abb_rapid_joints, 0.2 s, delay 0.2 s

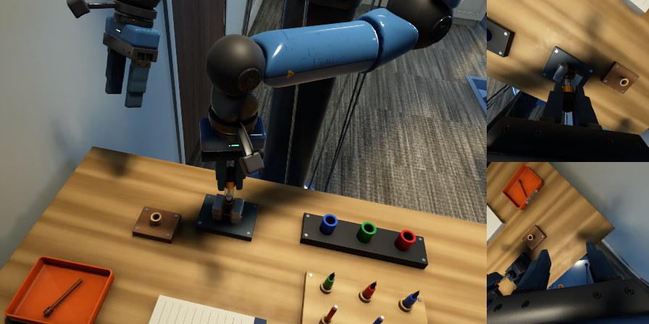R joints 5 -34 131 0 -71 -162, 321 -238 195, 42 -4 -91, -36 -92 -12, 58. L joints -38 0 94 0 -94 -111, 361 -5 120, 0 0 -100, 51 -86 0, 20. Torso joints 835. Base. Camera 721 149 580, -65 -24 -73, -40 91 6
T_ROB_R: MoveAbsJ [5.2,-34.1,130.6,-0.3,-71.4,-162.3], vmax, fine, tool0;
T_ROB_R: g_MoveTo 58.5;
T_ROB_L: MoveAbsJ [-38.3,0.0,94.2,-0.2,-94.2,-110.8], vmax, fine, tool0;
T_ROB_L: g_MoveTo 19.9;
Set_torso [834.9];
Set_base [0.0,0.0,0.0];

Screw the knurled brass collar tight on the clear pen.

T_ROB_R: MoveAbsJ [5.3,-34.1,130.6,-0.2,-71.4,-162.4], vmax, fine, tool0;
T_ROB_L: MoveAbsJ [-38.4,0.1,94.2,-0.1,-94.1,-158.9], vmax, fine, tool0;
T_ROB_L: g_MoveTo 0.0;
Set_base [-0.2,0.0,0.0];
